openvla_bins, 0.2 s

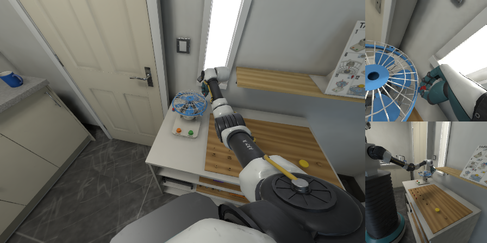R 149 -185 866, -3 65 76, -22 -74 63, 4, tips 15 35 124, 25 54 125, 6 53 125, -10 43 56, -22 42 51. Base. Head -26 47. Camera 705, 1 -67 -74

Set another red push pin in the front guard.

128 129 130 128 128 128 0 128 128 128 128 128 128 128 128 128 128 128 128 128 128 128 128 128 128 128 128
